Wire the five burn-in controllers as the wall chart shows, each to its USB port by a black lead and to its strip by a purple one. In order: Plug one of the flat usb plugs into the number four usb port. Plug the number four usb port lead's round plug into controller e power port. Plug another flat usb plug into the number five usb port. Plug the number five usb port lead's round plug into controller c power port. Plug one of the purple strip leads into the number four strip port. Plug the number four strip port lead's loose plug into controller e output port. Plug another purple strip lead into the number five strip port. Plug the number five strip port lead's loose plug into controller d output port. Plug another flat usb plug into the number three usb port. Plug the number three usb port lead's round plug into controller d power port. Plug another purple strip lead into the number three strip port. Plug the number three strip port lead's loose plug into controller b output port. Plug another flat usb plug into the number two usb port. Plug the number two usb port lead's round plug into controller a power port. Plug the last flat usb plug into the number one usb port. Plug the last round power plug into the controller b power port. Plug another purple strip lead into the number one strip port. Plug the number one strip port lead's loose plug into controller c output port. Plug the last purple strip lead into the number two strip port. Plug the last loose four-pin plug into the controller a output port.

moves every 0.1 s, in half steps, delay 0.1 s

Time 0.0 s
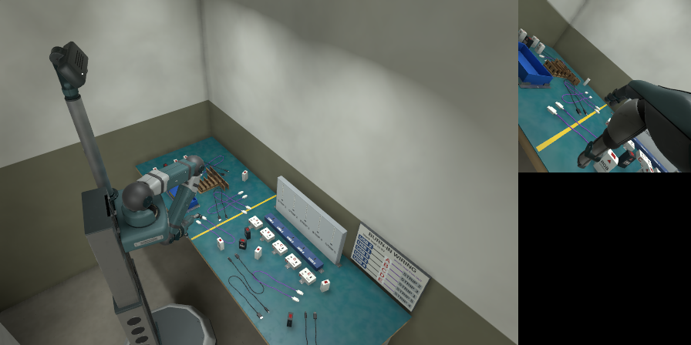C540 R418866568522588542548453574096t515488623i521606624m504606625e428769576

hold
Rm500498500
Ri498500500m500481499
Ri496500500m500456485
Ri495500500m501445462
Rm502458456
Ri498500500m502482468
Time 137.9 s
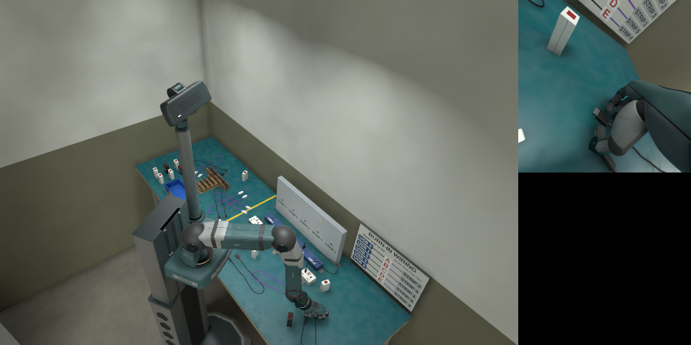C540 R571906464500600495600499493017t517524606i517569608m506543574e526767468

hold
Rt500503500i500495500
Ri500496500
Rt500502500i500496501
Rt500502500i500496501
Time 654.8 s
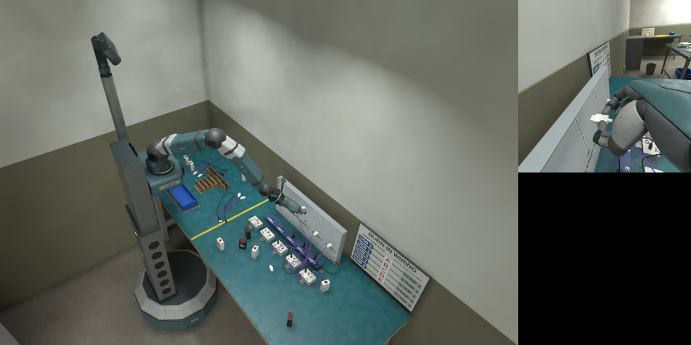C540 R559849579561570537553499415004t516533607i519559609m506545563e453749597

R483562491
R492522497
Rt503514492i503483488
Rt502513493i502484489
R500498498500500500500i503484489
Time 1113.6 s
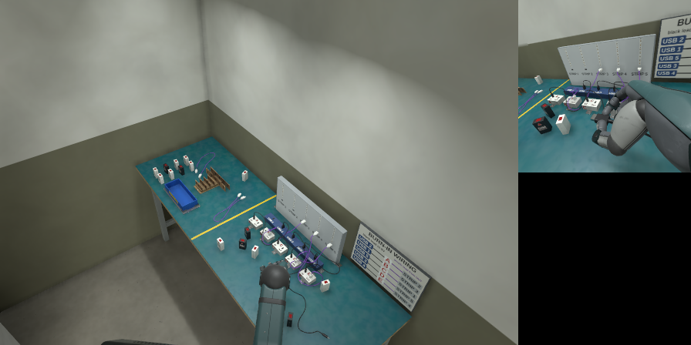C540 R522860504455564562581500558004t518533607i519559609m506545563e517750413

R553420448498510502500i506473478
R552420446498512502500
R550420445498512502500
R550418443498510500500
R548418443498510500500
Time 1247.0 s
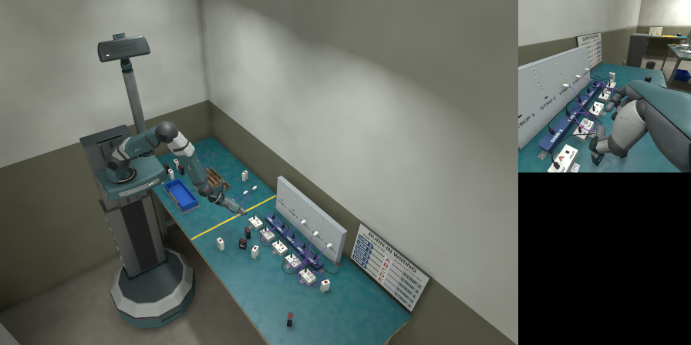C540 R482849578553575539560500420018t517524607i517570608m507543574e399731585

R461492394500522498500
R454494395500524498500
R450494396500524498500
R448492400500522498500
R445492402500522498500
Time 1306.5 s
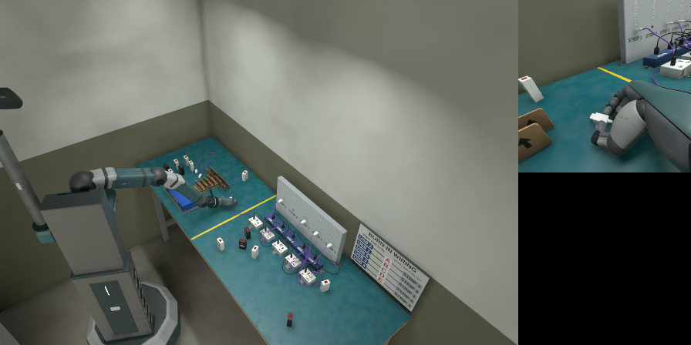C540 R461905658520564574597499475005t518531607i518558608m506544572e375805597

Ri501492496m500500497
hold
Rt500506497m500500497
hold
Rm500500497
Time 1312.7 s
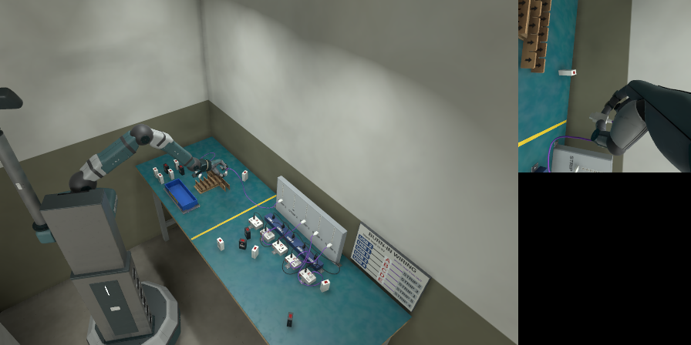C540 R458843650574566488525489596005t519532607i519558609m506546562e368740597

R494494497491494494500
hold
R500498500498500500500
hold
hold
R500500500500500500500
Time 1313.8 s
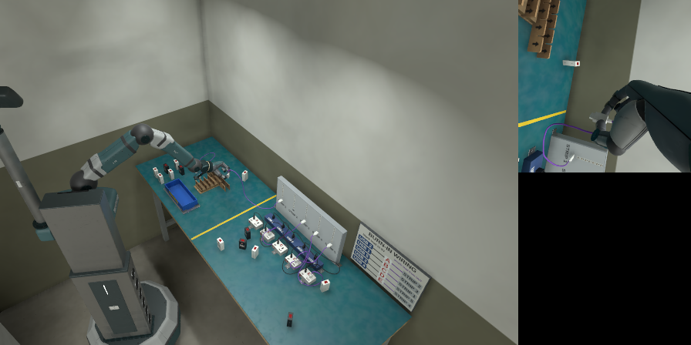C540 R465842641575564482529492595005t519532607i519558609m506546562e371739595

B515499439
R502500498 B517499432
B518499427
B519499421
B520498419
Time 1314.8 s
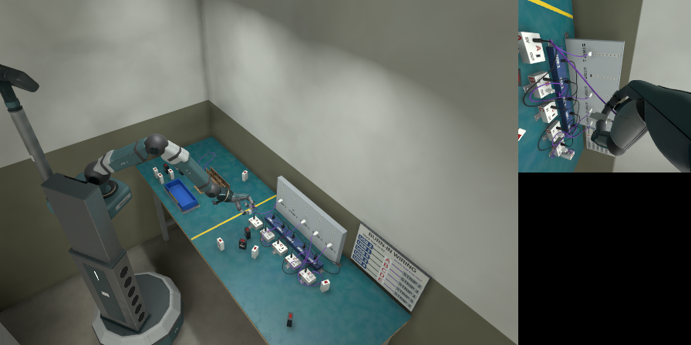C540 R496842564555564446574492567005t519532607i519558609m506546562e391739573

B513499446
B511499456
R498500500 B508499468
B505500480
R500500502 B502500491
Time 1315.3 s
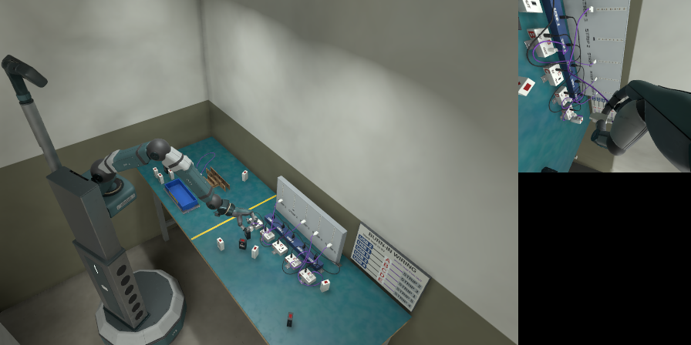C540 R497842542547564439583492555005t519532607i519558609m506546562e395739566

R500498502
hold
hold
hold
R500500502t500513493i502484489
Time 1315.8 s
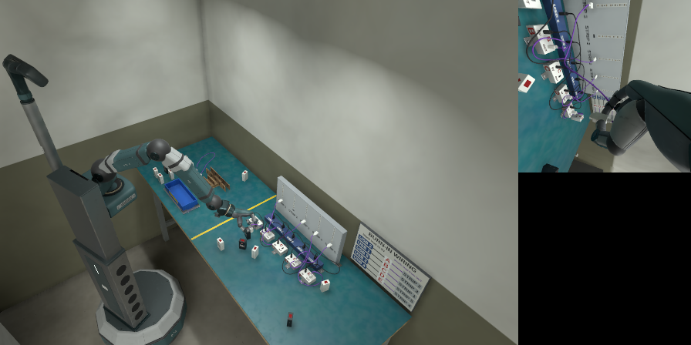C540 R497842542546564439583492555005t519532607i519558609m506546562e395739566

R498500512500498500500
R496500526500496500500
R490500549500492500500
R484500570500490500500
R477498589500486500500
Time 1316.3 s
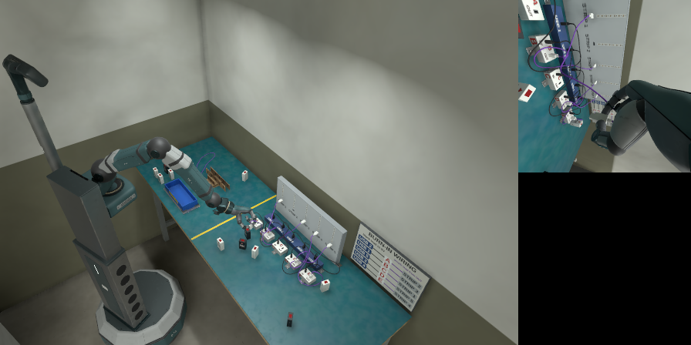C540 R495842552550564441580492559005t519532607i520558609m506546562e394737570

R473498601500484500500
R469500604500482500500
R464500606500482500500t502516491i503482487
R460500605500482500500t502519489i503480485
R456500604500482500500t502521487i504478483
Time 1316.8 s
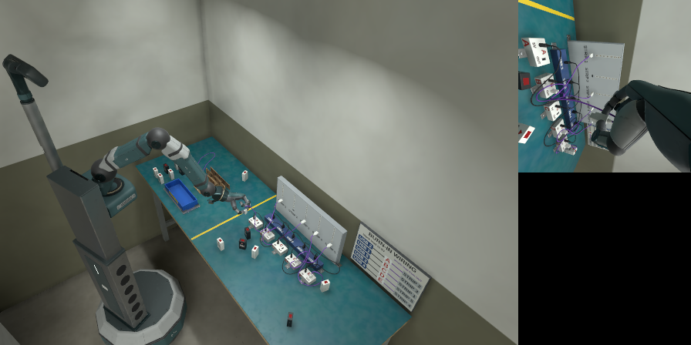C540 R487842578558564450570492571005t520532607i518558609m506546562e392732581

R453500602500482500500t502524485i506476481
R449502599500482500500t502526482i506474478
R445500598500482500500t503527481i507473477
R442500596500480500500
R438500593500480500500
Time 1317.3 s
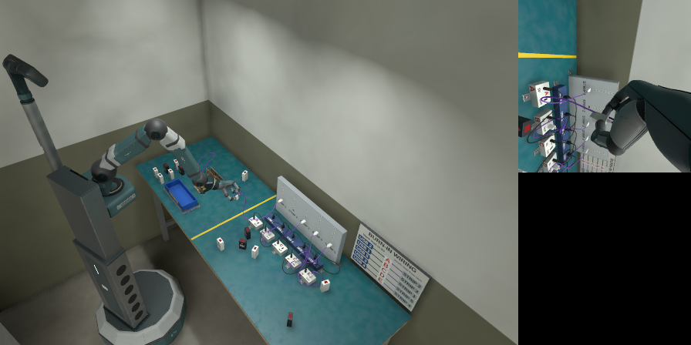C540 R473842604566563460557492582005t520532607i518558609m506546562e387728592

R436500591502480500500
R431502588502480500500
R427500585500480500500
R424500581500480500500
R421500576500480502500
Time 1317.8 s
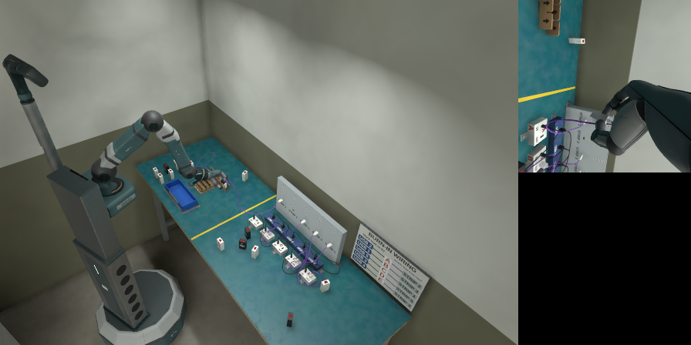C540 R456842627572563473541492591005t520532608i518558609m506546562e381725603

R426500567500482502500
R436500556500484500500
R453502539500488500500
R469502525500492500500t502526482i507474479
R484500514t501522485i506477482m500500499
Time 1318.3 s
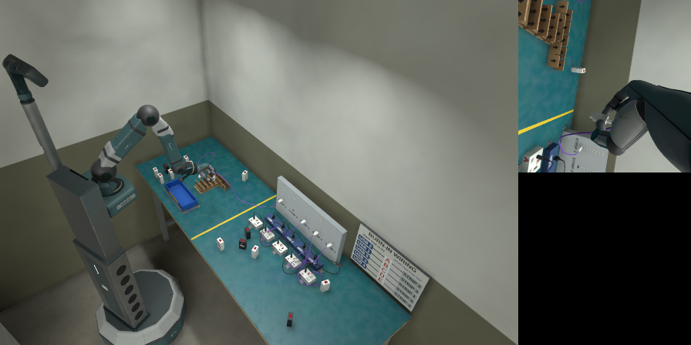C540 R441842640575564482529493595005t520532608i518558609m506546562e376723610

Rt500518489i504480486m500501498
Rt500514492i504483489
Rt499513493i503485490m501500500
Rm500499501
hold
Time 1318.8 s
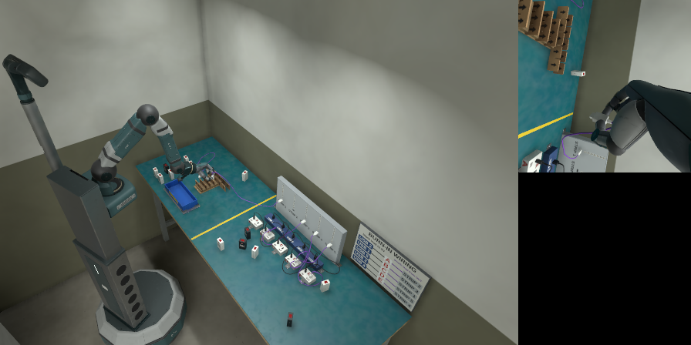C540 R441842640575564482529492595005t519532607i519558609m507546561e376722610

hold
B501500497
B503500489
B505500477
R502500500 B508500465
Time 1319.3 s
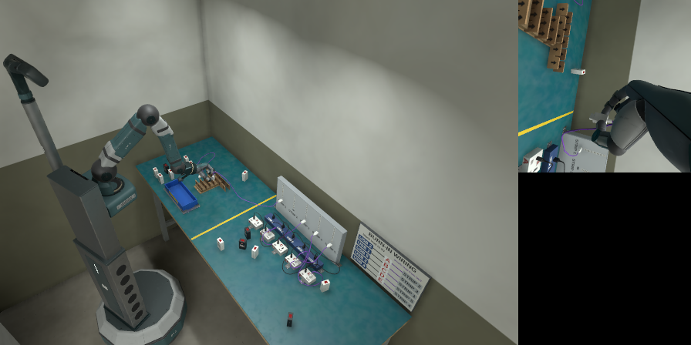C540 R443842637575564480532492595005t518532607i519558609m506545562e378722609

R502500498 B511500454
B514499445
B516499436
B517499430
R500500498 B518499424
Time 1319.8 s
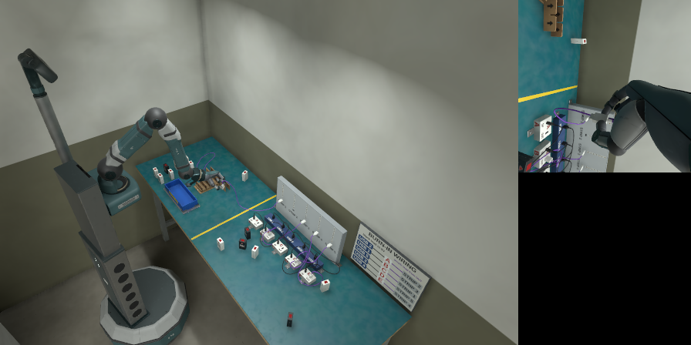C540 R460842614569564465551493586005t518532607i519558609m506545562e390722600

R500500498 B519499420
B520498419
B520498420
B519499423
Rt502513493m500500501 B518499427
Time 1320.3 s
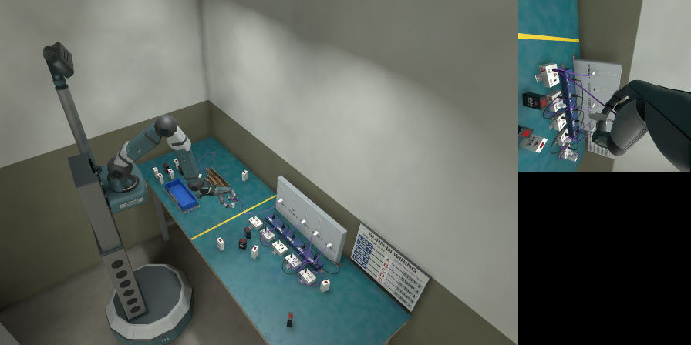C540 R474842577556564447573493568005t518532607i519558609m506545562e403722584

B517499432
B515499439
B512499449
B510499459
B507499471
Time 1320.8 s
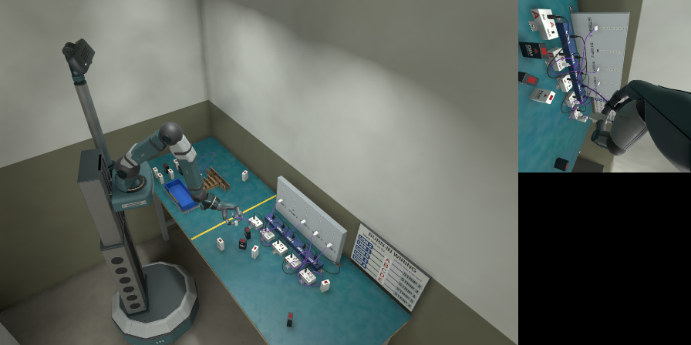C540 R477842549543564436586493551005t519532607i519558609m506545562e409722571

R500500502 B504500482
hold
R500498502
hold
hold
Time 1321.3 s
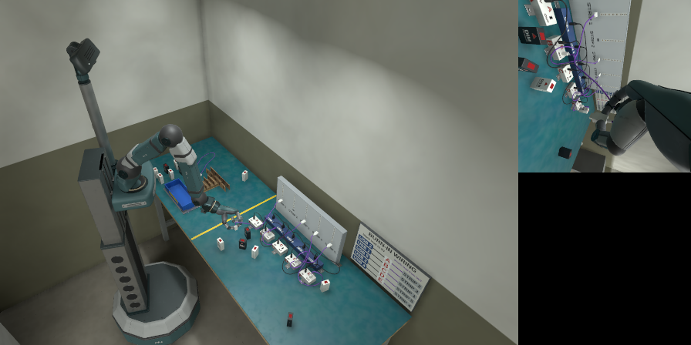C540 R477842545542564435587492548005t519532607i519558609m506545562e410722569

hold
hold
hold
hold
hold
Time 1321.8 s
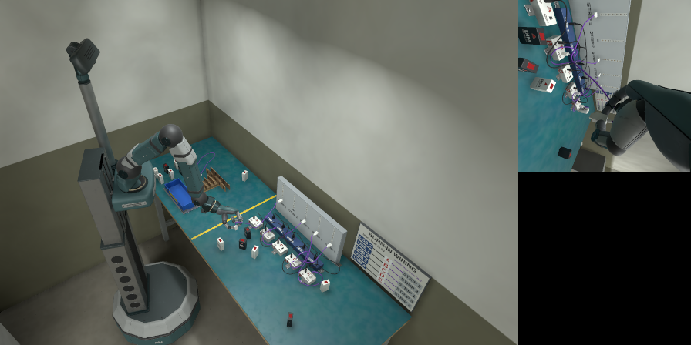C540 R477842545542564435587492548005t519532607i519558609m506545562e410722569

hold
hold
hold
R510502502
R524506502500498500500
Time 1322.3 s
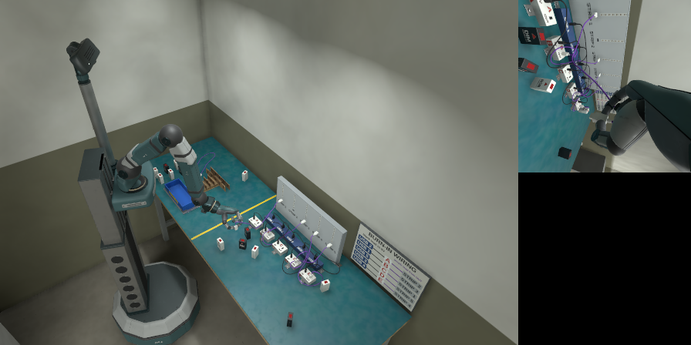C540 R478842545542564435587492549005t519532607i519558609m506545562e410723569

R546510504498496500500
R566514507498494502500
R585516512498492502500
R595520516498492500500t502516491i503482488
R600520519498490500500t502519489i504480486
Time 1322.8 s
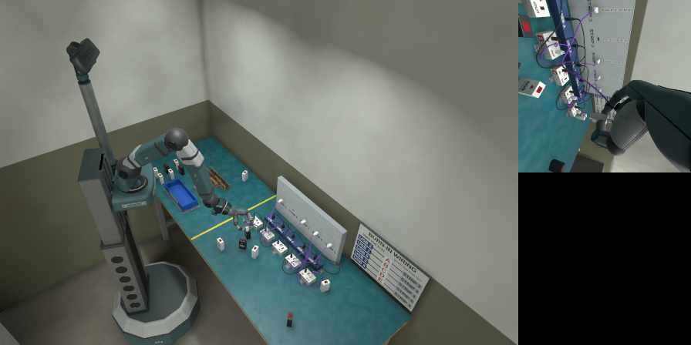C540 R496846547545563436584494553005t519532607i519558609m506545562e417730570

R604522523496490499500t502521487i504478484
R603520527496490499500t502524484i506476481
R601520529498490500500t502526482i506474479
R598520530498490500500t502528480i507473478
R594526534498490500500
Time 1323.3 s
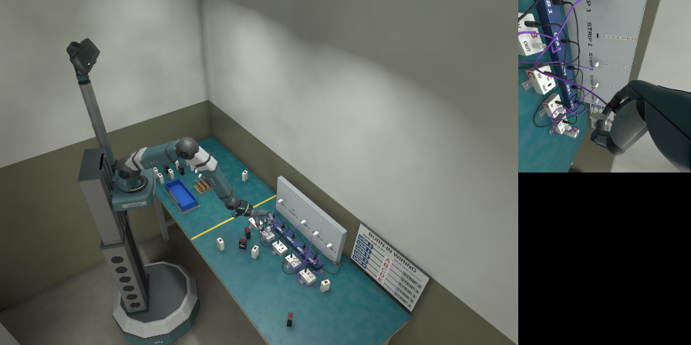C540 R523852552549561438580496560005t520532607i518558609m506545562e426745573

R580536531498492500500
R564550527498494500500
R541570521
R524584514500498500500
R509590508
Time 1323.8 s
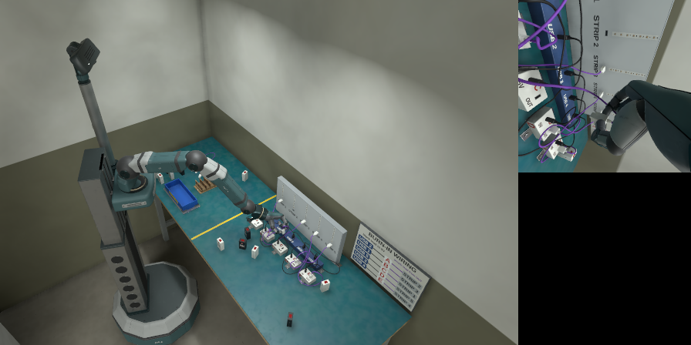C540 R538867557552561440577497563004t520533608i518558609m506545562e432766575

R501586504
R499576504502502498500t502528479i507472477
R500564502504502499500
R498550502504502499500t502527480i507473478
R498538500504502499500t501525483i506475481
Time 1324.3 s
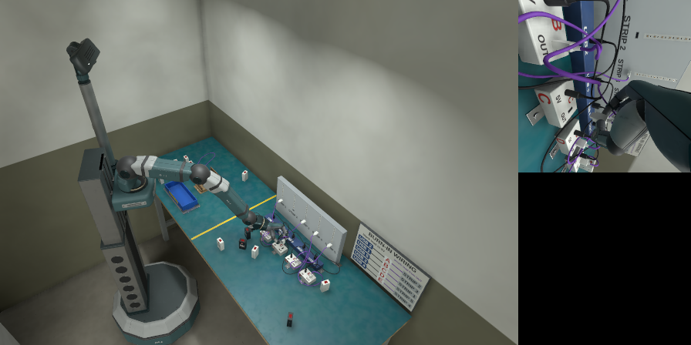C540 R538885558551562440578496563004t520533608i518558609m506545562e433784575

R500526500t501521486i505477485m500500499
R500518500t500518489i504481488m500500498
Rt500515491i504483490m500500499
hold
hold
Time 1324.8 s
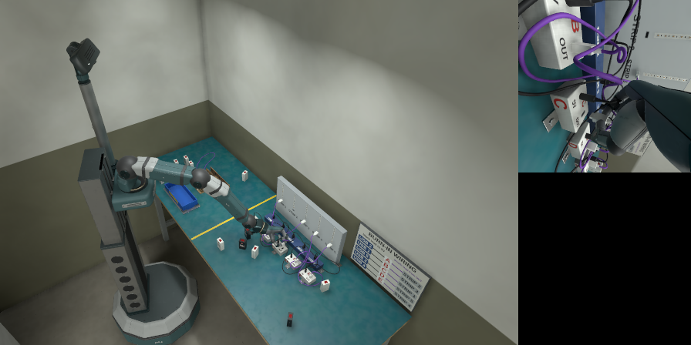C540 R538889558551562441578495562005t519532608i518558610m506545561e433788575

R498504502498498502500
R498510502495496503500
R498514502491494505500
R500514502489494504500
R500510502493496503500
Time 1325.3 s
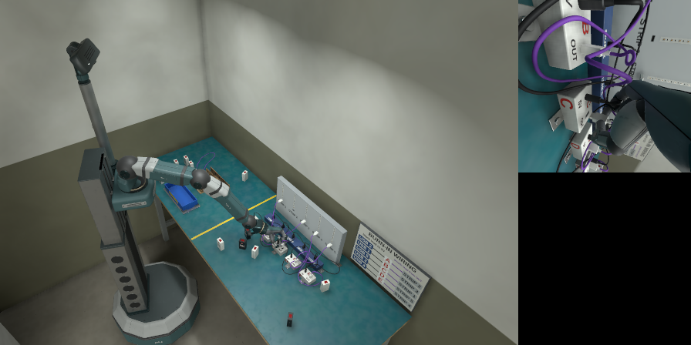C540 R538892558552560439576500565005t519532608i518558610m506545561e433790576

R498510502497498504500m500500501
R500508500
R500508500
R498508500t501517490i504482488
R498512500t501520488i505480486
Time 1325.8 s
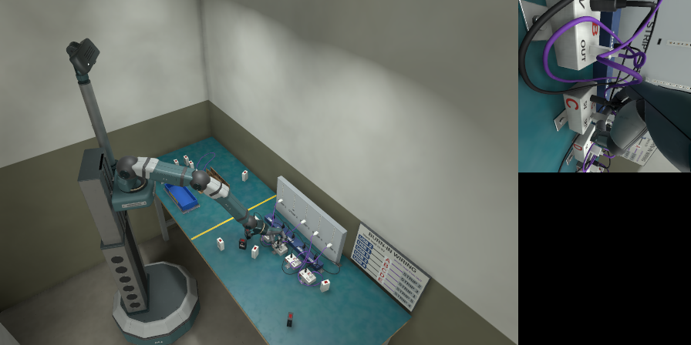C540 R538893558551560439576502566005t519532608i518558610m506545562e433792576

R496514497t501522486i505477484
R496516497t502525484i506475482
R496518497t503527482i506473479
Rt504529479i507471476
R494518497
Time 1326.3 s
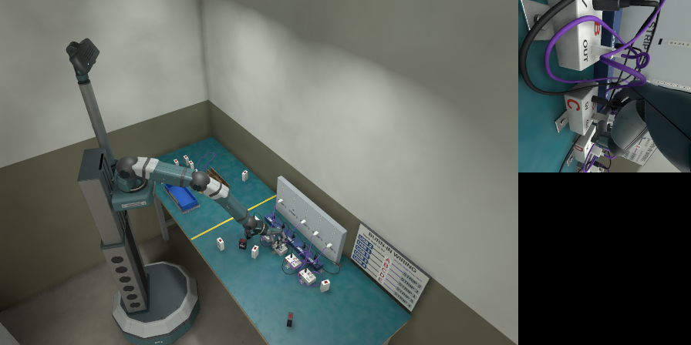C540 R538894558552560439576502565004t517533607i518558610m506545562e433793576

Ri507471475
Rt505528480
hold
hold
R494508499
R494502499
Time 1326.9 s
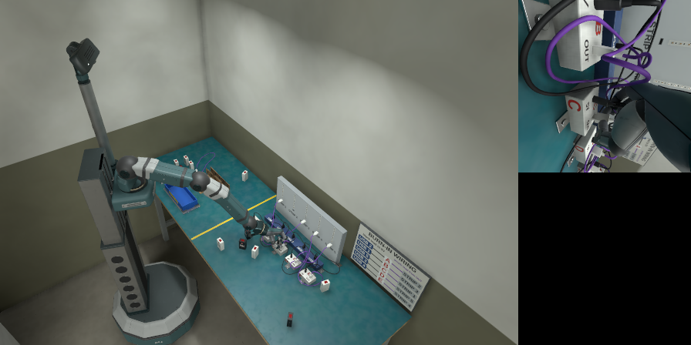C540 R538894558552560439576501565003t516534606i518559611m506545562e433793576

R494502497
R493504495
R493508495
R494512497
R494514497
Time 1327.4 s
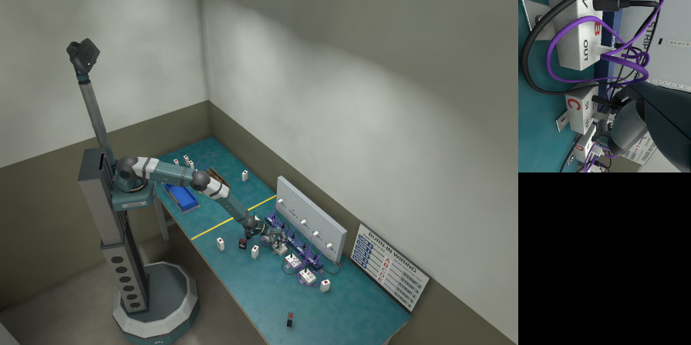C540 R538894558552560439576502565003t517534607i518559611m506545562e433793576

R492516497
R493518495
R493520495500500502500
hold
hold
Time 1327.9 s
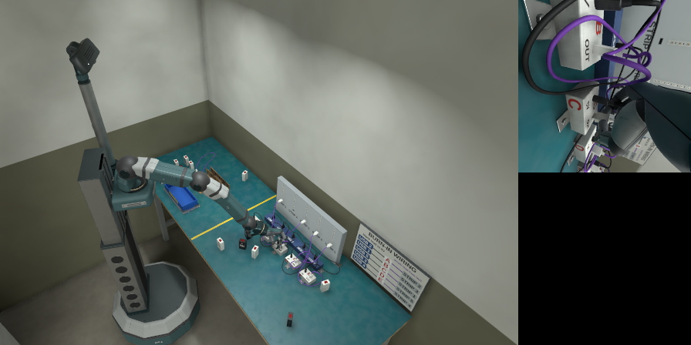C540 R538894558552560439576501565003t516535606i518560611m506545562e432794576

hold
R492508499495496503500
R494502501491494505500
R495502503489492504500
R495504503487492504500
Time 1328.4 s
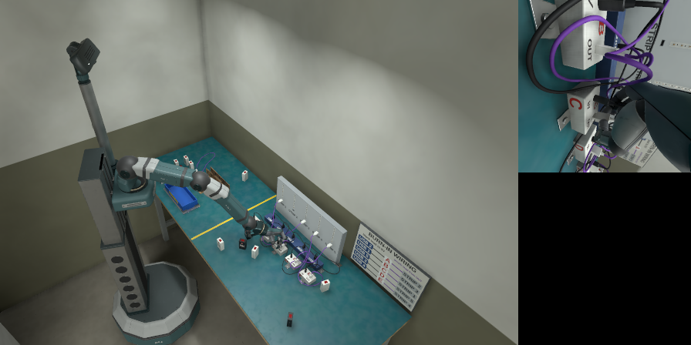C540 R538894558552558438574505567003t516535606i518560611m506545562e433793576

R495506503491494503500
R496508501
R496512501
R494514501
R494516499
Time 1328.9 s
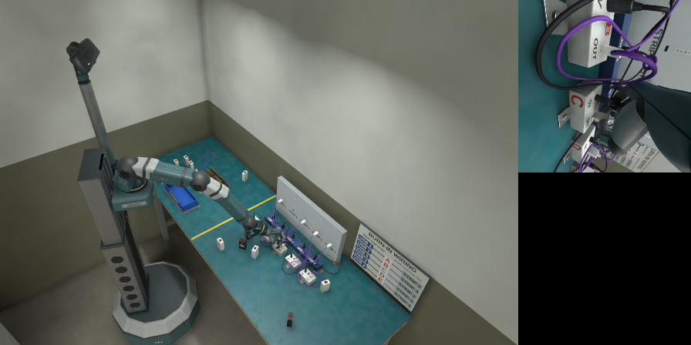C540 R538894558554556437572508569003t516535606i518560611m506545562e433794576

R494518499
hold
hold
R494508501504502503500
R494500499510506502500
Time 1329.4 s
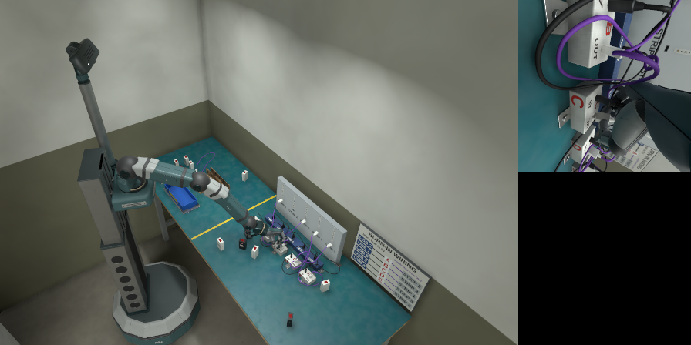C540 R538894558554556437572508569003t515535606i518560611m506545562e433794576

R496500497514508500500
R496500497516510499500
R497502495516510499500
R497504495514510498500
R496506497510506500500
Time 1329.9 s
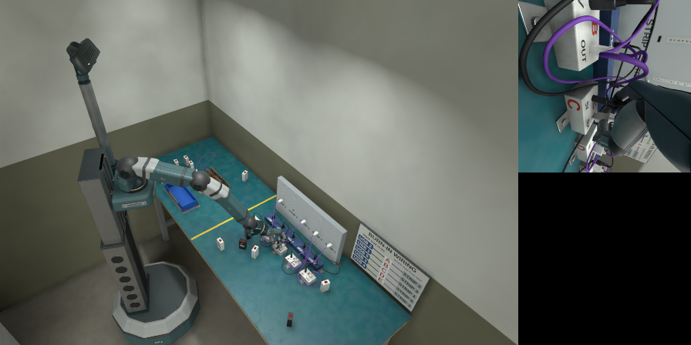C540 R538894558549563440578499563003t516535606i518560611m506545562e433793575

R496510497
R494512497
R494514497500500500500
R494518497
hold
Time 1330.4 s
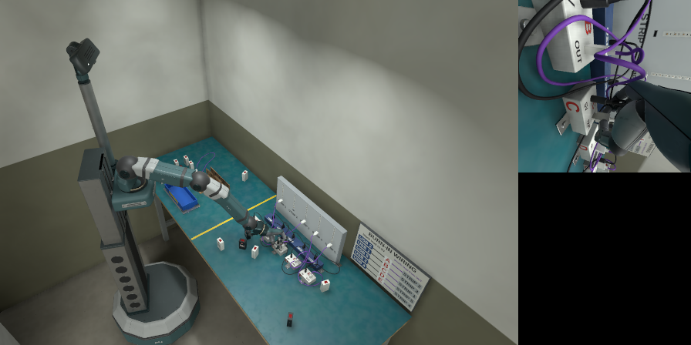C540 R538894558549565441579495561003t515535606i518560611m506545562e432793575

R494518497
hold
hold
R494514499
R494508499
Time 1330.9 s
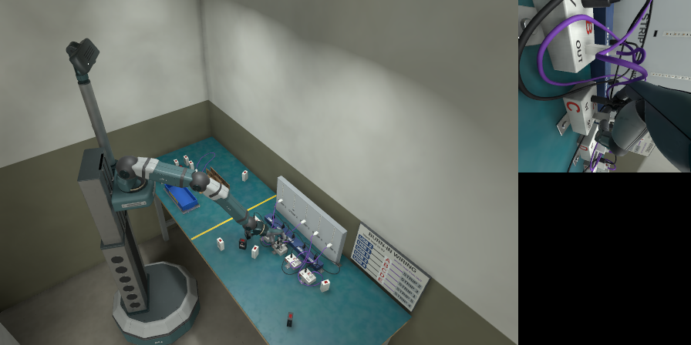C540 R538894558549565441579495561002t515536606i518560611m506545562e432793575

R496504499
R496498499
R496492499
R498486500
R502484500t505523484i506472478
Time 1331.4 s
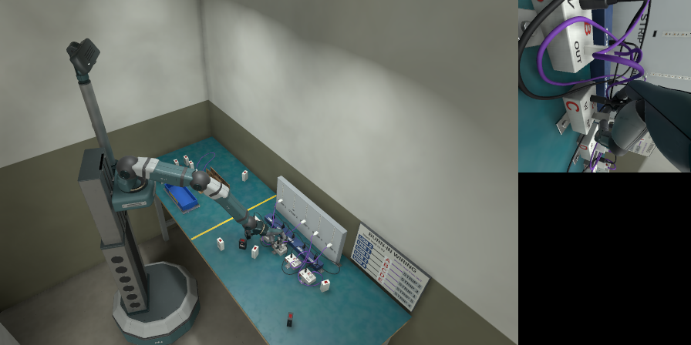C540 R537894557548565441579496561003t516535606i518560611m506545562e433791575

R502488502t505520488i506474482m500500498
Rt504516491i505478486m500501498
Rt503513493i504481488m500500499
Rm500500501
hold
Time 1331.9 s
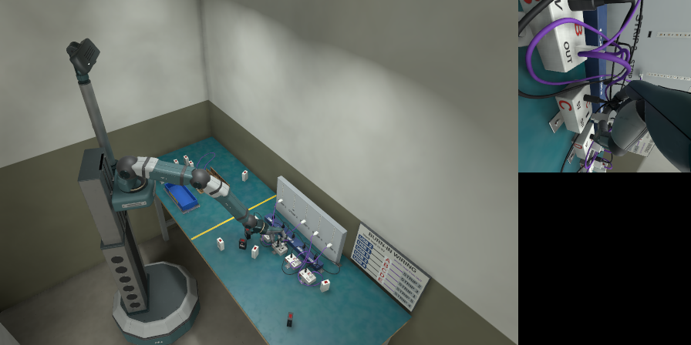C540 R538891558549565442579496561004t516533607i518558611m506546561e433789575

hold
R502504500501500496500
R502508500500500488500
R500512500500502486500
R500512500502502490500
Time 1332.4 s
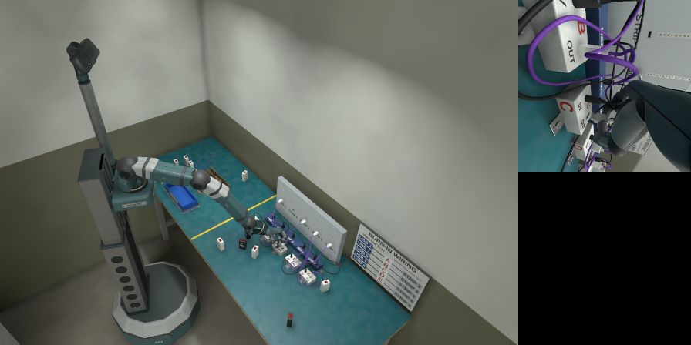C540 R538892558552562441579491561004t516533607i518558611m506546562e433792575

R500510500501500494500
R500508500
R498510500
R498512500500500500500t503517490i504480486m500499501
R498514498t504520488i505478484
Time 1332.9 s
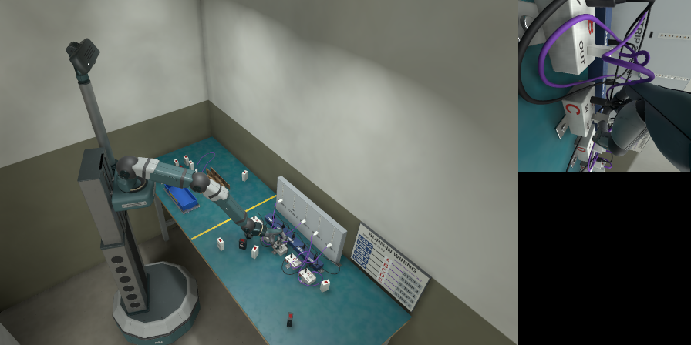C540 R538894558554560441579488561004t516533607i518558610m506546562e432795575

R496516497t505523486i506475481
R496518497t505525484i506473479
R496518499t506527482i507471476
R496516499t506528481i507471475
hold
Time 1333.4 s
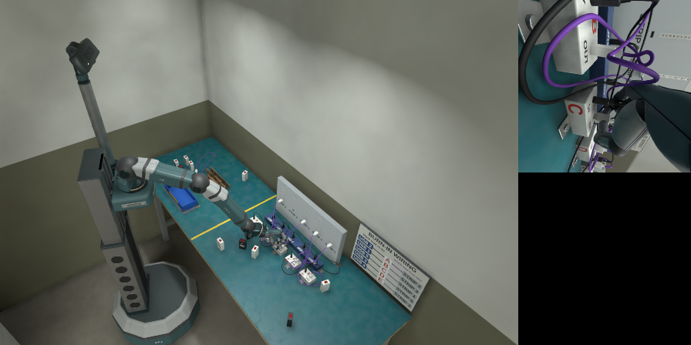C540 R538894558554560441579488560003t515534606i518559611m506545563e432796575

hold
R496518499
R496522499
R496524499
R496526499
R496526499
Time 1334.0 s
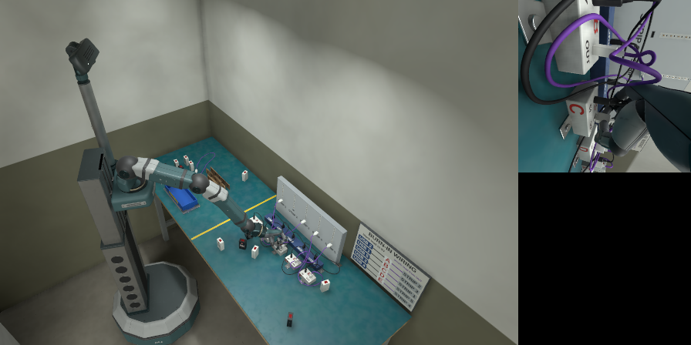C540 R538895558554560441579488560003t514535606i518559611m506545563e432797575

R496524499
hold
hold
R496516499
R498512500
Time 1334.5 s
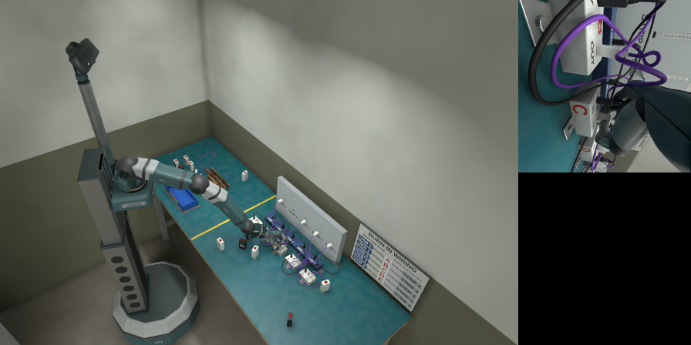C540 R538896558554560441579488560002t514535606i518559611m506545563e432798575

R498510500
R498508500
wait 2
Rt506524484i506473478m500500501
Rt504512493i503486488m500499505
Rt503495499i500504495m500498508
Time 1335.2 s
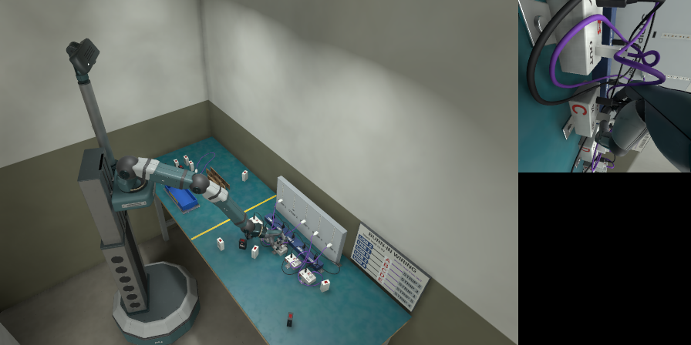C540 R538896558554560441579488560003t515534606i518559611m506545563e432797575

R498508502t501490501i498511497m500500506
Rt501489502i497512498m500500506
Rt500491502i497511500m500500505
Rt500497500i498507500
hold
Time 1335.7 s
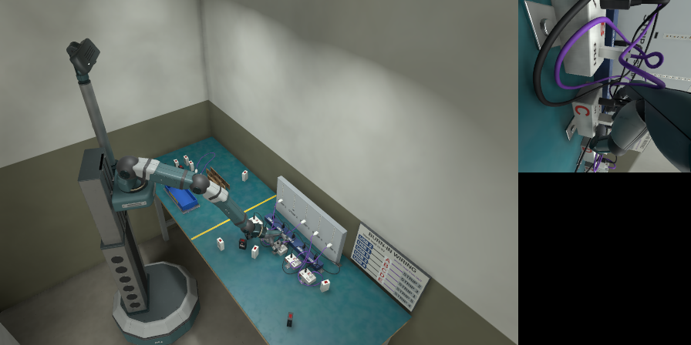C540 R538897558554561441579489561020t517523607i517572607m506543573e432797575

Ri499501500
Rm500501501
R498498502i499499501
R493492507i499498501
R486484514500498500500
